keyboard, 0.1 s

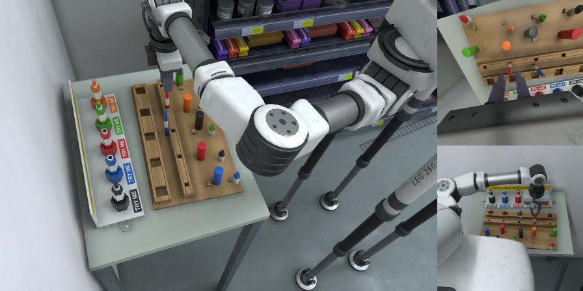R -61 651 625, 0 100 0, 33 -1 -94, 22. Base. Camera 776, 9 82 56, 99 -11 0

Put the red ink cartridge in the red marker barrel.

> d1 f5
